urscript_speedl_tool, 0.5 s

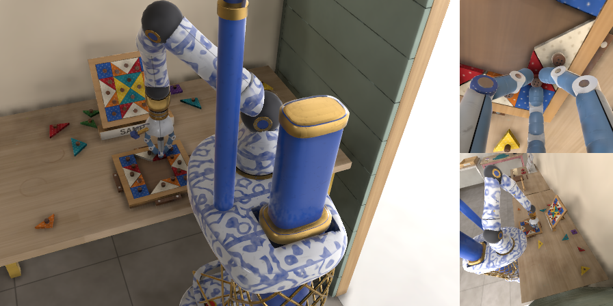R -181 1075 1199, -2 100 0, -20 0 98, 12, tips 0 -13 146, 12 6 146, -14 8 146. Base. Camera 1107, 3 67 74, 100 -4 0

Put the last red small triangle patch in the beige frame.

speedl(in_tool([-0.001, 0.003, -0.052, 0.00, 0.00, 0.00]), a=5)
rq_move(198)
set_thumb([0.000, -0.020, 0.000])
set_index([0.018, 0.011, 0.000])
set_middle([-0.015, 0.009, 0.000])
set_base([0.000, 0.000, 0.000])
